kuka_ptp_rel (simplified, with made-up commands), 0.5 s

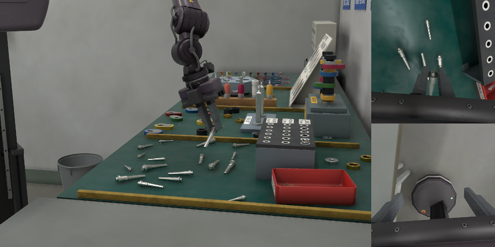R joints -8 1 -2 112 3 -104 24, 404 -215 1004, 0 0 -100, -41 -91 0, 110. L joints 73 95 -110 115 -46 -31 37, 339 485 1011, 22 26 -94, 87 38 31, 17. Torso joints 946. Base. Camera 1348 -226 1311, -83 51 -23, 53 85 -1

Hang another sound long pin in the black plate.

R: PTP_REL {A1 -0.07, A2 0.01, A3 -0.01, A4 0.09, A5 0.00, A6 0.00, A7 0.01}
L: PTP_REL {A1 2.31, A2 -9.22, A3 5.14, A4 -6.89, A5 -12.73, A6 -12.67, A7 -6.34}
L: GRIP(0.0)
